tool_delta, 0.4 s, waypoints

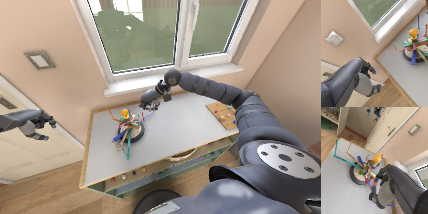R -58 428 392, -2 100 0, -100 -2 6, 5, tips 18 32 106, 18 59 108, 7 45 63, -10 42 56, -22 42 51. L -423 354 216, 0 100 2, 11 2 -99, 20, tips 15 -22 125, 15 -72 126, 6 -43 74, -10 -40 66, -21 -39 60. Base. Head -26 46. Camera 624, 0 72 70, 100 0 0

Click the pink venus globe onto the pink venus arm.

R545621478500501479495t500507496i502491496m500500500r500499501l500500500 L500500500500500500501t500501500i500500500m500500500r500500500l500500500 B500500500 E499500
